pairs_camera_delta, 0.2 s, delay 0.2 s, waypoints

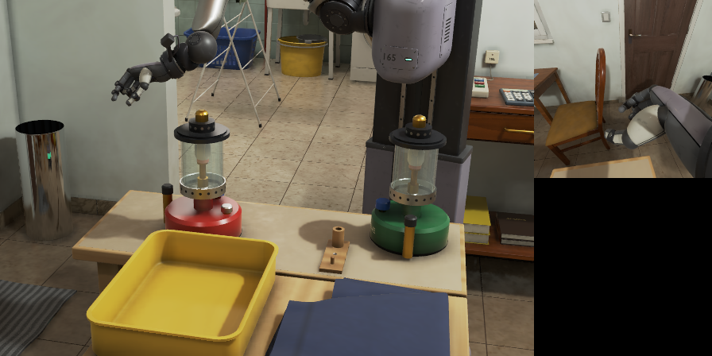R -310 -170 1669, -51 81 -30, -76 -25 60, 21, tips 12 16 104, 13 62 105, 5 37 62, -8 34 55. Base. Camera 720, 2 -93 -37

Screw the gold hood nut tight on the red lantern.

done
